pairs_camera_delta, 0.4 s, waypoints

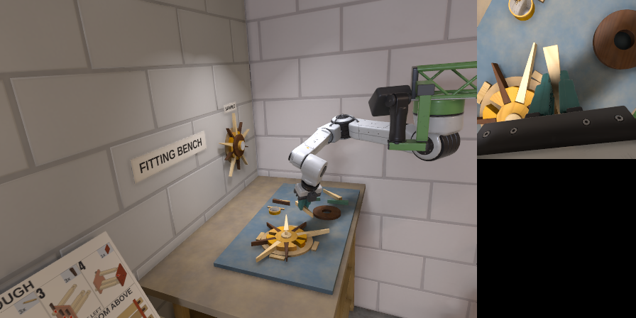R 268 193 1251, -5 73 68, 96 -16 24, 14. Base. Camera 679, -9 -96 -28

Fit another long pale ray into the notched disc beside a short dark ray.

position x=-34 y=+59 z=-136 rotation rx=-1.0 ry=-8.1 rz=-2.6 grip=-14 | base forward=+0 left=+0 turn_left=+0.0
